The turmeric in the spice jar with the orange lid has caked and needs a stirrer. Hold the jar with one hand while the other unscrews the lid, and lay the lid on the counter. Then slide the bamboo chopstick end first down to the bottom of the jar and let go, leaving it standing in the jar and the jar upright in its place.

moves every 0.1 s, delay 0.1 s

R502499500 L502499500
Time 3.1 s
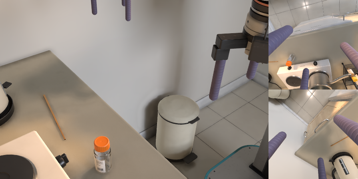C538 R481606475500600500561500421116e529577554 L550598361500600500561500421116e644511383

R502499495500499500500 L499502500500502501500
R501500486500498500493 L494506500501506503494
R500503472500496500500 L487512501502511506500
R499506457500494500487 L479519500502517509489
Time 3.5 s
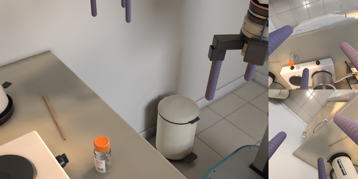C538 R481606471500600500563500422112e528576552 L548600361497600501556502417111e644511382

R499508447500492501500 L473524501502522512500
R499508444500491501494 L471525502502523513495
R499509444500491500500 L471524503501523514500
R499510444499491500494 L470523504499524515495
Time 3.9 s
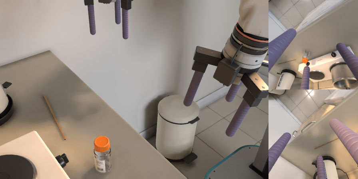C538 R479611445501600501573500432097e519574530 L533612362480598509520513403100e640520368

R499510444499492501500 L470524504498524516500
R499511445499492501494 L470524504497523516495
R499513444499491501500 L470524503496522516500
R499515444499491501494 L470524503496522517495
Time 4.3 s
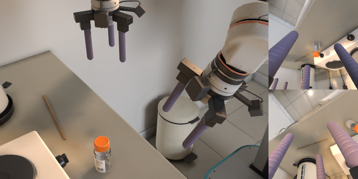C538 R478617420501600501581500442085e517575507 L519624364463591515482509402090e636531358

R499516445499491501500 L471524504495521517500
R499518446499491501494 L471524504493520518495
R499520449499492501500 L471522505493519518500
R499522452499492501500 L473521505492518517500
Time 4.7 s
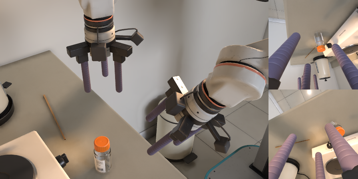C538 R477625396501600501588499453073e520577483 L506635366447582522452492413080e632546348

R499523457499493502500 L475521505492516516496
R499522465499495502500 L477519505493513514500
R499522471499496501500 L478518505493512513500
R500518479499498501497 L474521507494510511500
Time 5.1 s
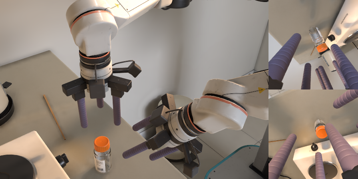C538 R476635380501600501592499460073e526580467 L496643368437573526438474426076e629557344

R500515486 L471526509496506508500
R500508493 L475523509498503505500
L483515507499501502497
L493506504
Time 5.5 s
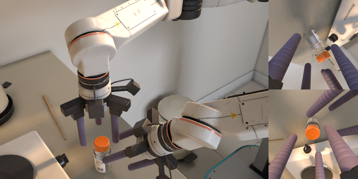C538 R475641374500600500592500461070e532584456 L484654371433569528435464433076e619575346

R502498503 L499500503
hold
R503499501500499500500
hold
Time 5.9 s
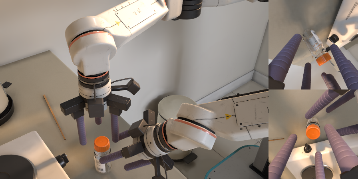C538 R475640374500600500592500462070e532584455 L483654371433568528435464433073e619575346

hold
R502499503 L501499501
hold
hold
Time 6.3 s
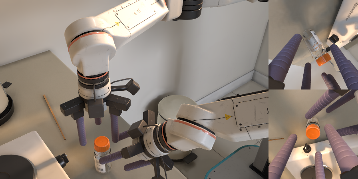C538 R475640374500600500593500462070e532583455 L483655371433568528435464433073e619575346

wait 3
R505499503 L502498501
L503497501
R503498503
hold
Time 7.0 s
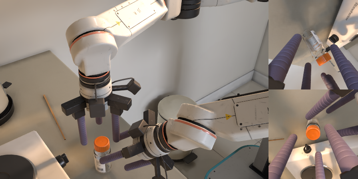C538 R476640375500600500593500462070e531584457 L484654371433568528435464433073e619575346

R503499502
R503500502500500500496 L501500501500500501497
R503501502 L499501502
R503502502500500500490 L496504503500500500491
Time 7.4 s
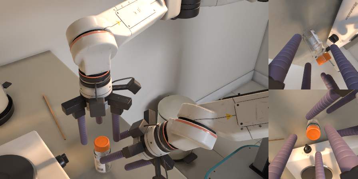C538 R476640375500600500593500462070e531584457 L484655372432568528435464433073e619575346

R503505502 L493508505
R503508502500501501496 L490512507500500500496
R503510502 L490512506
R502509502500500500500 L492510505499500501500
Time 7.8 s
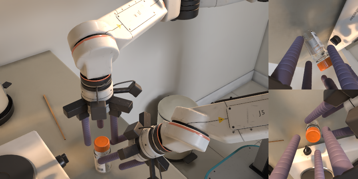C538 R476643375500600500592500462056e530585458 L480658373433568528435464433060e616579349

R502509502 L495506503
R503509501500500500496 L497503502500500501496
R503507502 L499502501
R502504502500500500473 L500502501500500500482
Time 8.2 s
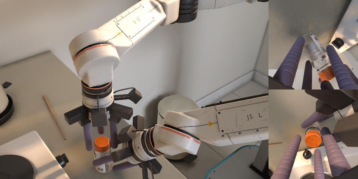C538 R476647375500600500592500462052e530587458 L477662375432568528435463433056e613583351

hold
R503499501 L501500500
hold
hold
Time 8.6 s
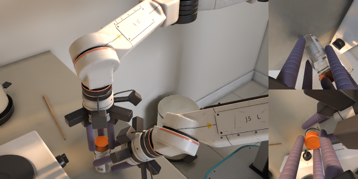C538 R476649375500600500592500462038e530588458 L477663375432568528435463433051e612584351

R503499501500489500500
R503499501500477500500
R503499502500466500500 L501500501
R503499502500458499500e504491495 Le497508504
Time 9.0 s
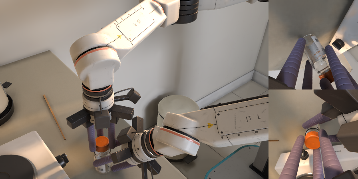C538 R476649375499600500597501476038e530588458 L477663375432567528436463432051e612583351

R503499501500456499500e506486493 Le499511502
R503499501500458500500e506487491
R503499501500459500500
R503499501500459499500
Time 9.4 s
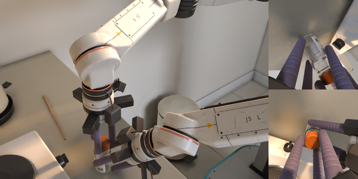C538 R476648375499600500589501546038e530581459 L477663375432568528436463433051e613585351

R503499501500460499500
R503499501500460499500
R503499501500460499500
R503499501500460500500
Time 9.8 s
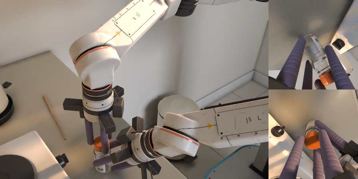C538 R476648375500600500553500585038e531581458 L477663375432568528435464433051e613585351

R503499502500460500500
R503499502500460499500
R503499502500460499500
R503499502500461499500
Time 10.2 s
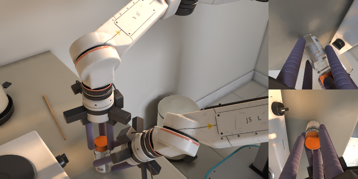C538 R476648375500600500486500599038e531580458 L477663375432568528435464433051e613585351

R503499502500461499500
R504499502500460500500
R504499502500460500500
R503499502501460499500
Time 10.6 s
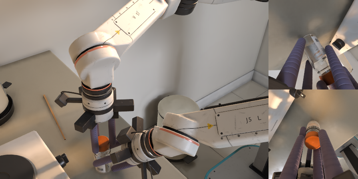C538 R476648375499600499437500578038e530580459 L477663375432568528436463433051e613585351

R503499501501460499500
R503499501500460500500
R503499502500461500500
R503499502501461499500
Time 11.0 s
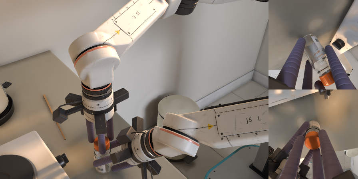C538 R476648375500600500404500527038e531580458 L477663375432568529436464433051e613585351

R503499502501460499500
R503499502500460500500
R503499502500460500500
R503499502500460500500
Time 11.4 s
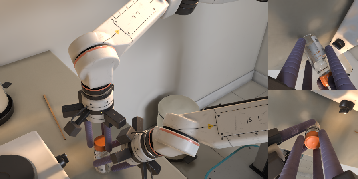C538 R476648375500600500408500460038e531579458 L477663375432568528436463433051e613585351

R503499502501460500500
R503499502501461500500
R503499502500461500500
R503499502500460500500
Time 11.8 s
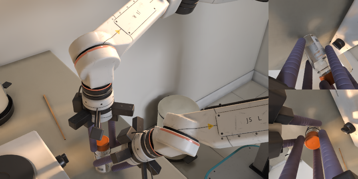C538 R476648375500600500442500419038e531579457 L477663375432568528436463433051e613585351

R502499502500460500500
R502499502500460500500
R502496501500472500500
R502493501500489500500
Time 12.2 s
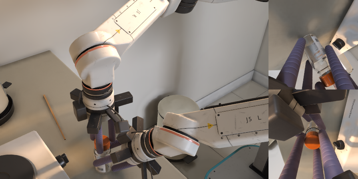C538 R476648375500600500500500400038e531578458 L477663375432568528435463433051e613585351

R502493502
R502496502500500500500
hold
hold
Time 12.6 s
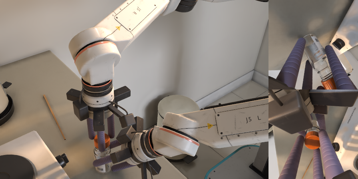C538 R476646375500600500510500400039e531577458 L477663375432568528435463433051e613585351

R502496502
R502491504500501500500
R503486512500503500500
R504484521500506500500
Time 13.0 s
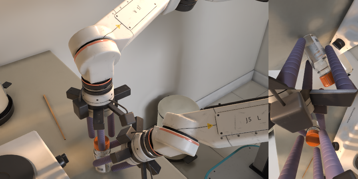C538 R477643376500600500508500400039e530575461 L477663375432568528435463433051e613585351

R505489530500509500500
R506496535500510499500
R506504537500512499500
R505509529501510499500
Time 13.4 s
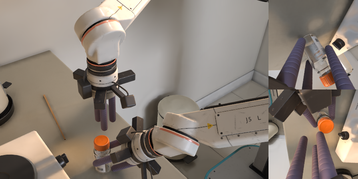C538 R478640387499600500497500400025e524570475 L477663375432568528435463433051e613585351

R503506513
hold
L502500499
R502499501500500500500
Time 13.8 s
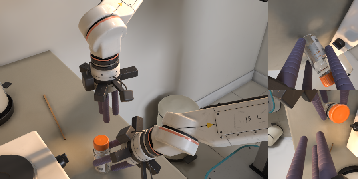C538 R479642394500600500488500401025e521570483 L476663375432568528435463433051e613585351

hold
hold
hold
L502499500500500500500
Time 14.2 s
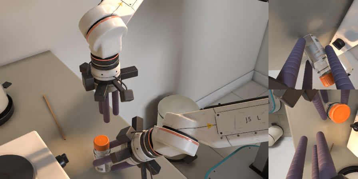C538 R479642394500600500488500401025e521570484 L476663375432568528435463433051e613585351

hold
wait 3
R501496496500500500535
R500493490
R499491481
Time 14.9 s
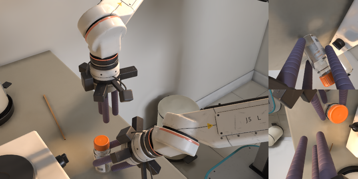C538 R479642393500600500488500401025e521569483 L476663375432568528435463433051e613585351

R498490474
R498492472
R498496473
R498503477
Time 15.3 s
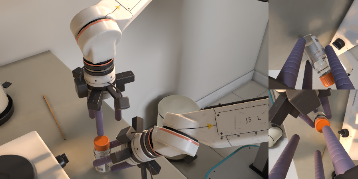C538 R477638382501600501488501401060e526570469 L476663375432568529435463433051e613585351

R499510483499500501497
R500514492
R501514498500500501494
R502513501 L501499501
